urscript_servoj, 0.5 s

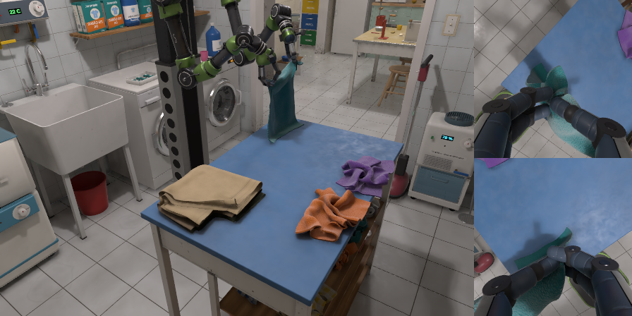R joints -11 5 125 24 -85 139, 536 -96 1145, 29 0 -96, -56 -81 -16, 0, tips 0 -2 139, 12 2 142, -12 11 145. L joints -10 11 130 23 -92 144, 537 105 1198, 29 0 -96, 59 -79 18, 0, tips 0 5 140, 12 -9 144, -12 -9 144. Torso joints 780. Base. Camera 1268 -1390 1638, -51 70 -51, 82 57 -3
servoj([-0.1913, 0.0951, 2.1903, 0.4142, -1.4792, 2.4314]) # right
rq_move(255) # right
set_thumb([0.000, -0.002, 0.139]) # right
set_index([0.012, 0.002, 0.142]) # right
set_middle([-0.012, 0.011, 0.145]) # right
servoj([-0.1702, 0.1836, 2.2671, 0.4078, -1.6115, 2.5206]) # left
rq_move(255) # left
set_thumb([0.000, 0.005, 0.140]) # left
set_index([0.012, -0.009, 0.144]) # left
set_middle([-0.012, -0.009, 0.144]) # left
set_torso([0.780])
set_base([0.000, 0.000, 0.0000])

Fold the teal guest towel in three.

servoj([-0.2089, -0.0479, 2.2227, 0.4124, -1.4179, 2.4260]) # right
set_thumb([0.000, 0.015, 0.128]) # right
set_index([0.012, -0.009, 0.135]) # right
set_middle([-0.012, -0.012, 0.134]) # right
servoj([-0.1901, 0.0252, 2.3180, 0.3995, -1.5524, 2.5175]) # left
set_thumb([0.000, -0.015, 0.128]) # left
set_index([0.012, 0.010, 0.134]) # left
set_middle([-0.012, 0.010, 0.135]) # left
set_base([0.000, 0.000, 0.0003])
